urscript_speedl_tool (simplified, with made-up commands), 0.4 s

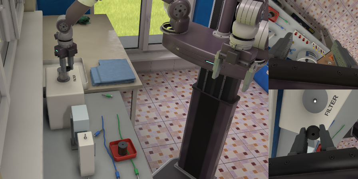R -280 708 1220, -1 100 0, 67 0 74, 31. L 337 473 790, 0 100 0, 73 0 -68, 94. Base. Camera 1019, 3 55 83, 100 -6 0

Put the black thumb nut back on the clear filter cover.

right: speedl(in_tool([0.132, 0.042, 0.012, -0.01, -0.01, -1.11]), a=5)
right: rq_move(187)
left: speedl(in_tool([0.000, -0.003, 0.000, 0.00, 0.00, 0.00]), a=5)
left: rq_move(0)
set_base([0.000, 0.000, 0.000])
